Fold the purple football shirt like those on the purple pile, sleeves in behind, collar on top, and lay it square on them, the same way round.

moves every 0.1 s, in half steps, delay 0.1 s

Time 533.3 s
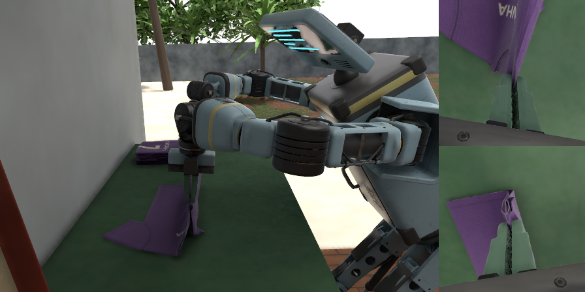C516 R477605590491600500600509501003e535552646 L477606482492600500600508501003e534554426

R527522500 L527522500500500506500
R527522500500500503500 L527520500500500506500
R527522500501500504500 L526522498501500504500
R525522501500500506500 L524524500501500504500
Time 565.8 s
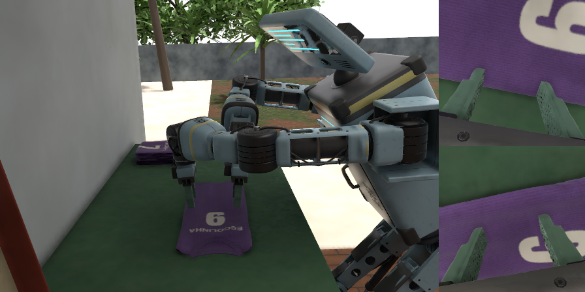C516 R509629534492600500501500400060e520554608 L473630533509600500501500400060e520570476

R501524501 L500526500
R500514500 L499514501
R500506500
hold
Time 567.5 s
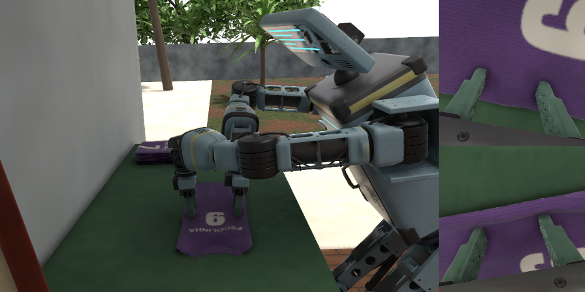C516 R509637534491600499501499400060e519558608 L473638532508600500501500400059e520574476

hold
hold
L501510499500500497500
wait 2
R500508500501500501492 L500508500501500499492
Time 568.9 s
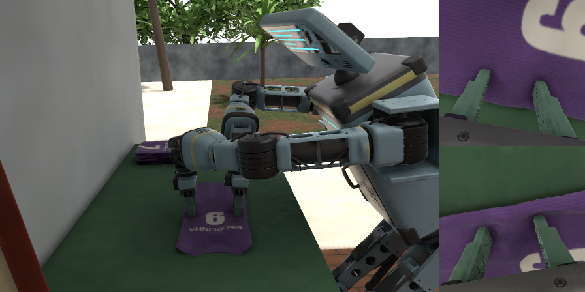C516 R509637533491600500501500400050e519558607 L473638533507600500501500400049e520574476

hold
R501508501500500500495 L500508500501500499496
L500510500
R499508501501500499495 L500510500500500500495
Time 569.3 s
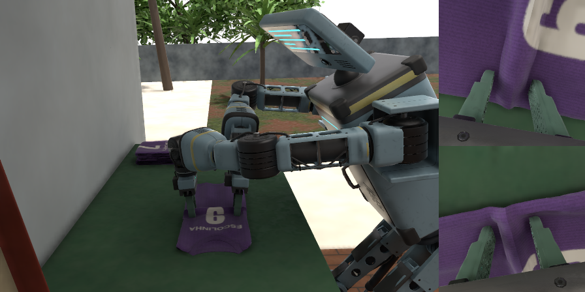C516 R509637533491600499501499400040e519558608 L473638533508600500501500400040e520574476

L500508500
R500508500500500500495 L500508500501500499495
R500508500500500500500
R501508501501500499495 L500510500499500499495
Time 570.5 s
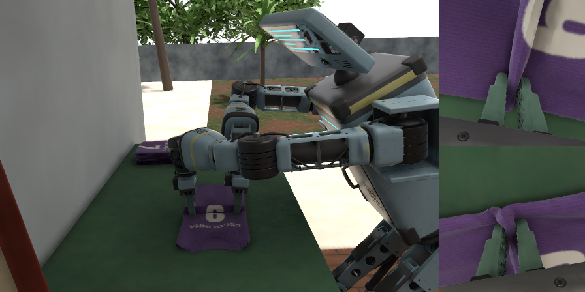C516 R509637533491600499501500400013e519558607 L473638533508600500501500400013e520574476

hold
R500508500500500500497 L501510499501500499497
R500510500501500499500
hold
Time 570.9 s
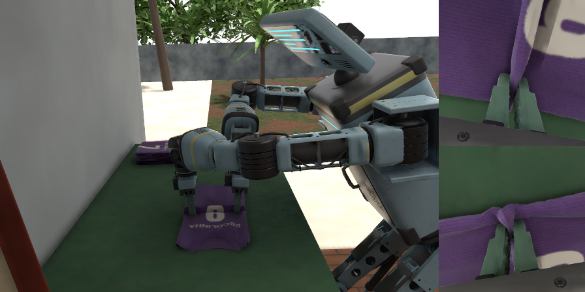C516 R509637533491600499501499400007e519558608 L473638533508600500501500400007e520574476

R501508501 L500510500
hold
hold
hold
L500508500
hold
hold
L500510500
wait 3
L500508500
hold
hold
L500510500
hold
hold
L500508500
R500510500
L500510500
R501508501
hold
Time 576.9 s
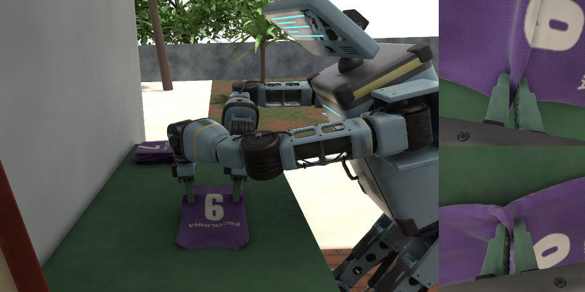C516 R508626534490599500501500400007e521557610 L473626533507600500500500400007e522573477

R500460500e511474501 L499458501e515468516
R500462500e513474499 L500460500e516468518
R501464499e514476498 L500464500e517468519
R501464499e517480498 L500466500e520468522
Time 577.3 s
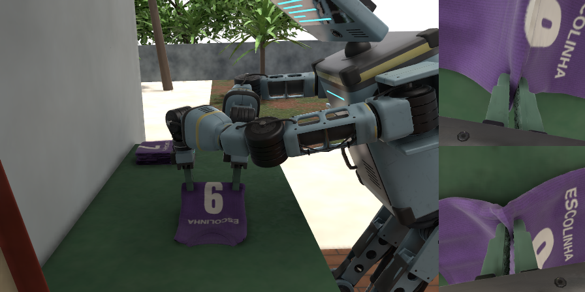C516 R508618534490599499501500400007e523552610 L473618532507600500500500400007e526566480

R503476500501500499500e519486497 L503480500e525470528
R504494502500500497500e517500498 L504498502500500497500e523482528
R503508500e510510499 L503510500e513498518
Re501512501
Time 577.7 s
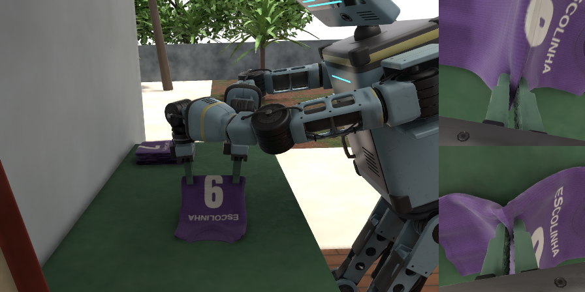C516 R509613534491600500501500400007e527548610 L474614533509600500500500400007e530560486

hold
R500494500
hold
hold
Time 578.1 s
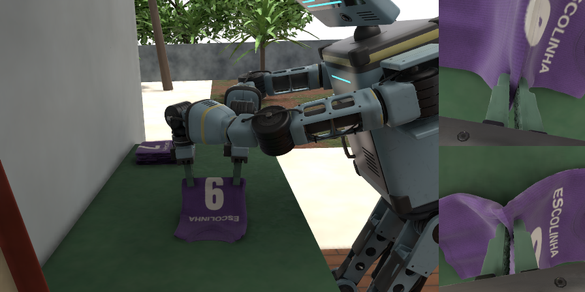C516 R509613534491600499501499400007e527550610 L474614532509600500500500400007e531561487

hold
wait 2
R500496500 L500496500
R500482500501498499500 L500480500500496500500
R500466500501494499500 L500464500500494500500
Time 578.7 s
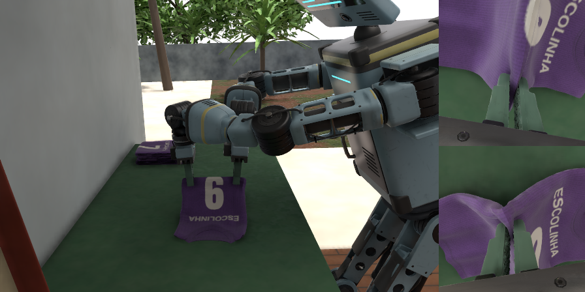C516 R509613534491600500501500400007e527550610 L474614532509600500501500400007e531561486

R501458499 L500458500
R501458499 L501460499500498500500
R500460500 L500460500
R500460500 L500460500
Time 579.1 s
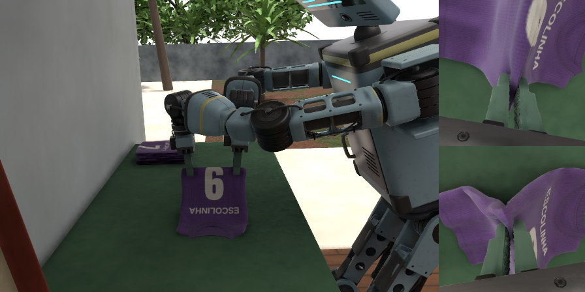C516 R509604534491600500504500400007e527546610 L474605532508600501504500400007e530558485

R500462500 L503462500
R501462499 L503462500
R501464499 L500462500
R503464500 L500464500
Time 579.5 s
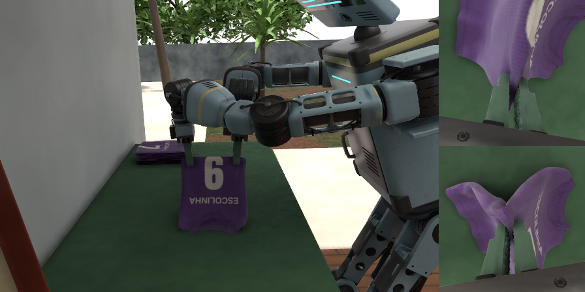C516 R509596533491600500504500400007e526541610 L474597533508600501504500400007e529554485

R501464501 L503466500
R501464501 L503464500
R503464503501498499500 L504464499500498500500
R504464504501496499500 L504464499500496500500
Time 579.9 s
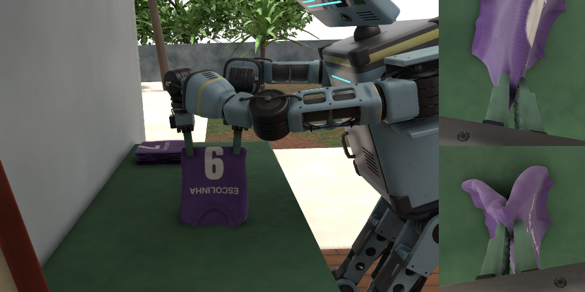C516 R509588534491600500504500400007e526537611 L474589533508600501504500400007e528551485

R504466504500494500500 L504466499499494499500
R504466507500494500500 L504466499499494499500e496474496
R504470507500494500500 L506470500500494500500e496474490
R504470507500494500500 L504472499500494500500e498478491
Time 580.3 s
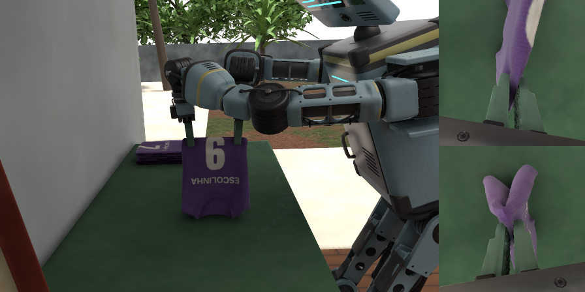C516 R510581535492600500508500400007e526534612 L475582532509600501508500400007e527547484

R505474506500492500500 L506474500500494500500e499482493
R505480509500492500500 L507480499500492500500e498486491
R505482509500492500500 L507482499500490500500e499488490
R505484512500490500500 L507484499500488500500e499488490
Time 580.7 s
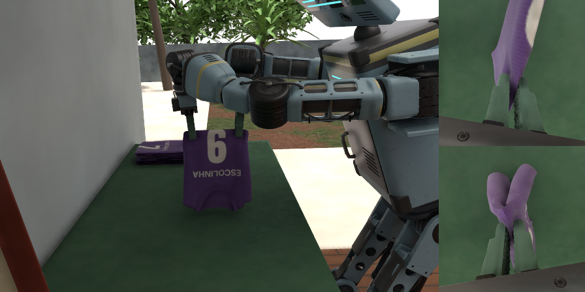C516 R511576537491600499513500401007e527531613 L476577532508600501513500401007e527543482

R506488513500488500500 L509488498500488500500e498492489
R506486516500484500500 L510486496500486500500e497490484
R508488517501482499500 L513488496499482499500e498488483
R506488519501482499500 L513488496499480499500e498486480
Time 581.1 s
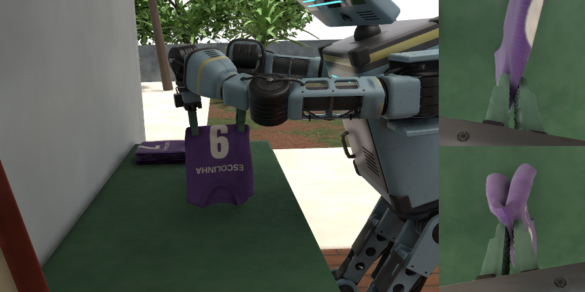C516 R513573540492600498523500403007e528529616 L478574532508600502523500403007e527541479

R506488519500480500500 L513488496500480500500e498484477
R506490522500478500500 L514490495500478500500e498484474
R506488522500476500500 L517488498500476500500e501480475
R506492524499476499500 L519492497501476499500e501482472
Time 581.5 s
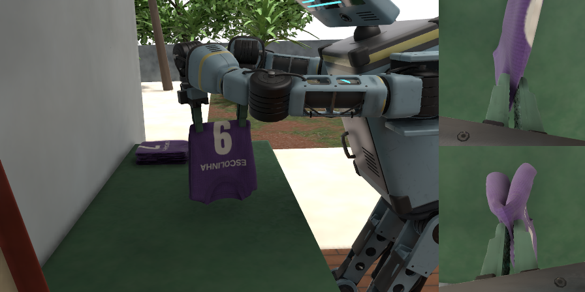C516 R514570544492600497538501407007e529529621 L481572531507600503538500408007e526537474

R506492524499474499500 L519490497501476499500e501480475
R503494524500474500500 L519492497499474499500e503480476
R503492521500474500500 L520492498499474499500e502478479
R503492524501474499500 L521494497500474500500e503486476
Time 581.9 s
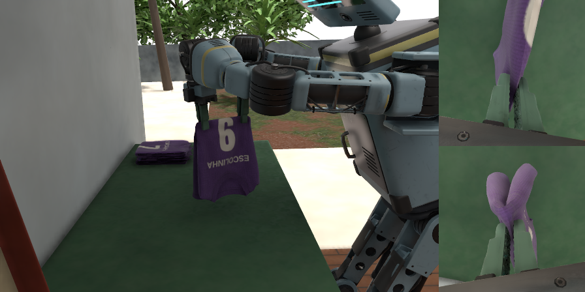C516 R515569549492600495555500416007e531529626 L485570531507600504555500416007e527533469

R503492524501474499500 L521494497500476500500
R502494523500476500500 L520494498500476500500
R503496521500476500500 L521496500500476500500
R503496521500476500500 L523496501500476500500
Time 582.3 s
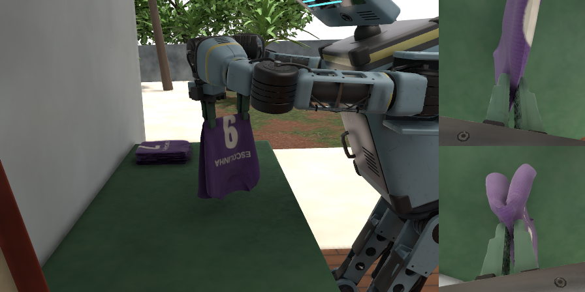C516 R515567554494600494569500428007e532529631 L490569530506600506569500428007e527531465

R502498520500478500500 L523496501501476499500
R500498521500478500500 L523496501501476499500
R500496521501476499500 L523498501499476499500
R502496520501476499500 L525498504499476499500
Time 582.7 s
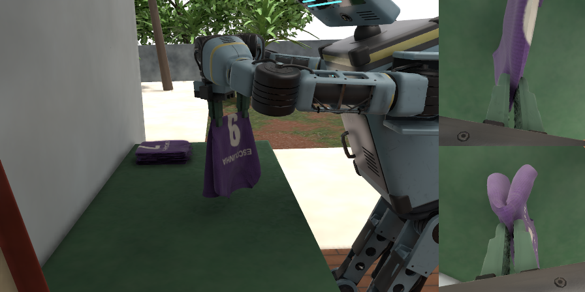C516 R515567558494600494579501439006e534530636 L494568531505600507579501439007e527532461

R502498520499476499500 L527498506500476500500
R500498521499476499500 L527498506500476500500
R500498521500474500500 L527498506500476500500
R500498518500474500500 L527498506500474500500
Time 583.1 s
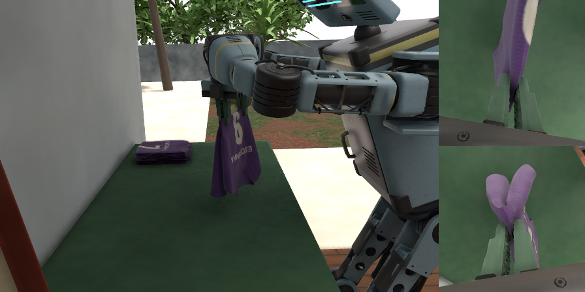C516 R516566563496600493590500456006e536531640 L500568532503600508590500456007e528532460

R500498518500476500500 L528498507500474500500
R499498520500476500500 L528498510500476497500e500492497
R499498520500476500500 L528498510500476497500
R500498518501476499500 L528498510500476500500
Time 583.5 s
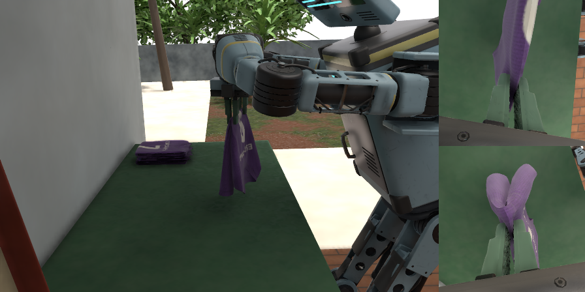C516 R515566567497600492596500472006e538533643 L506567534502600509596500472007e528532458

R501498516501476499500 L526498511500478500500
R501500516500478500500 L526500511500478500500
R499500514500478500500e509496513 L526500511500478500500
R499498514500480500500 L525498510500478500500
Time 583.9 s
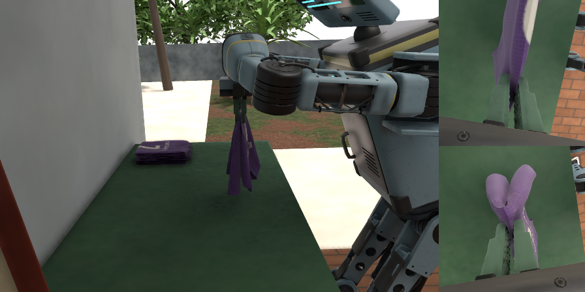C516 R515566571499600492600500490006e540534645 L512567536500600509600500490007e528531459

R501498513500480500500 L524500511499480499500
R501500513500482500500 L522502510499482499500
R499500511500484500500 L519500509500484500500
R501500510500484500500 L519498509500484500500
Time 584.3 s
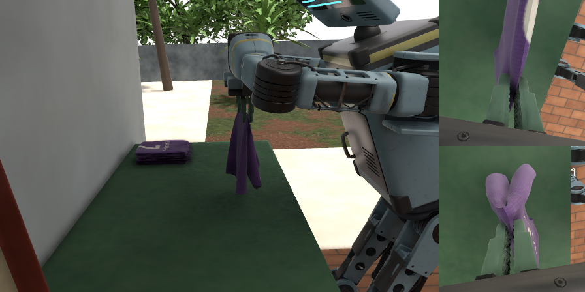C516 R515566573500600492600500503006e541533647 L516567538500600508600500503007e528530460

R501500507501486499500 L519500509500486500500
R501500507501488499500 L517500509500488500500
R500500506500492500500 L510500505500492500500
hold
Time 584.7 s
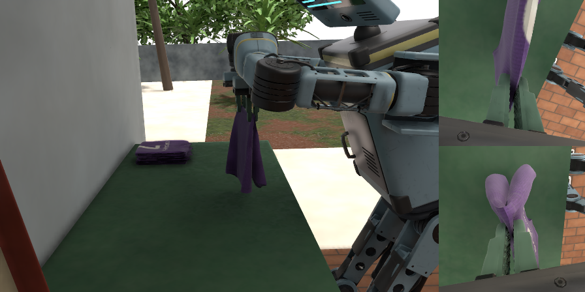C516 R516566575501600492599500513006e542534648 L520567541498600509599500514007e528530461

hold
hold
hold
hold
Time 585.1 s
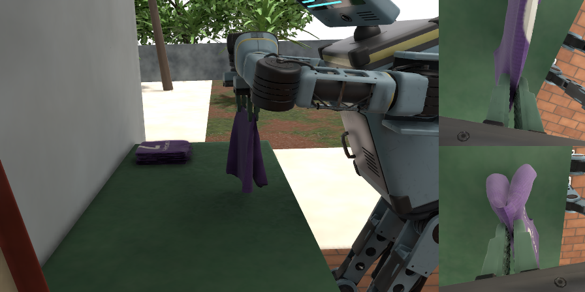C516 R515566575501600492599500515006e542534649 L521567541498600509599500515007e528530462

hold
hold
hold
hold
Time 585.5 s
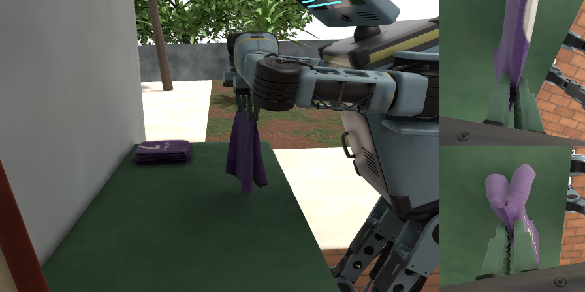C516 R515566575501600492599500515006e542534649 L521567541498600509599500515007e528530462

B501499500
B502496499
B504492498
B506489498
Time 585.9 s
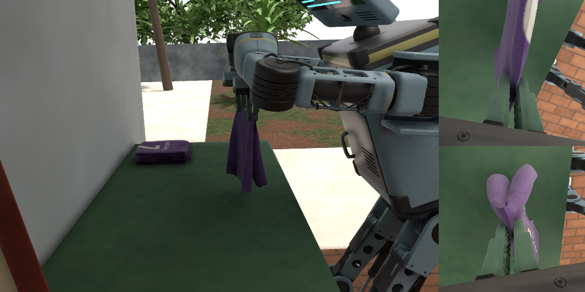C516 R515565575501600492599500514006e542534649 L520567541498600509599500515007e527530462

B508486497
B510483497
B511480496
B513478495
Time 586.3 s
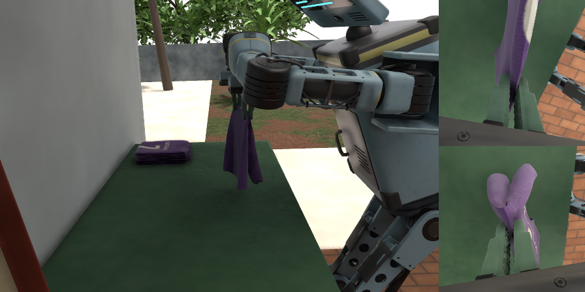C516 R512565582501600492599500514006e539534656 L517567548498600509599500514007e523530469

B514475495
B515473495
B517470494
B518468493
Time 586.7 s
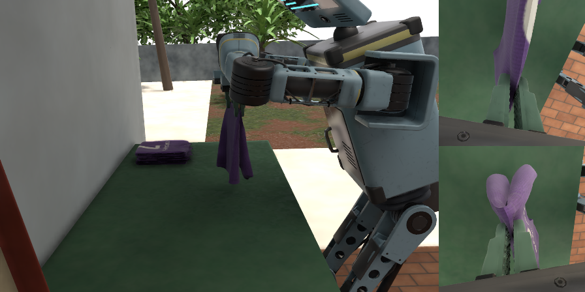C516 R507565594501600492599500512006e535534667 L511567560499600509599500512007e516530481

B519467493
B520465493
B520464493
B521462493
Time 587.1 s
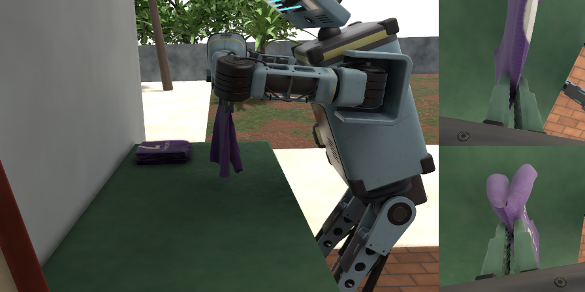C516 R499565613501600492600500510006e530534683 L503567579499600509599500510007e507530497

B522461492
B522460492
B522460492
B523460492
